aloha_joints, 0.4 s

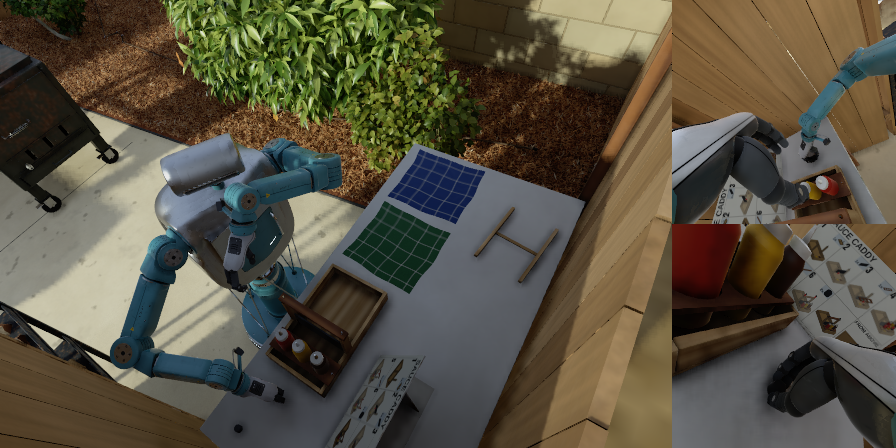R joints 30 64 -37 107 55 -49 13, 490 -325 18, 0 1 -100, 93 37 0, 15, tips 16 31 124, 24 61 125, 7 61 125. L joints 119 -2 -64 89 92 -83 31, 358 -147 425, 1 0 -100, -40 92 0, 61, tips 15 -9 124, 21 -84 126, 4 -84 126. Torso joints 280. Base. Camera 977 -285 1330, -47 36 -81, 75 65 -15
[2.084, -0.031, -1.114, 1.560, 1.605, -1.442, 0.544, 0.63, 0.015, -0.009, 0.124, 0.021, -0.084, 0.126, 0.004, -0.084, 0.126, 0.528, 1.110, -0.650, 1.874, 0.966, -0.858, 0.227, 0.16, 0.016, 0.031, 0.124, 0.024, 0.061, 0.125, 0.007, 0.061, 0.125, 0.280, 0.000, 0.000, 0.000]

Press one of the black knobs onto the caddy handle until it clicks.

[2.084, -0.031, -1.114, 1.560, 1.605, -1.442, 0.544, 0.63, 0.015, -0.009, 0.124, 0.021, -0.084, 0.126, 0.004, -0.084, 0.126, 0.565, 1.147, -0.623, 1.928, 1.012, -0.920, 0.245, 0.00, 0.016, 0.046, 0.120, 0.023, 0.053, 0.123, 0.006, 0.054, 0.122, 0.280, 0.000, 0.000, 0.000]
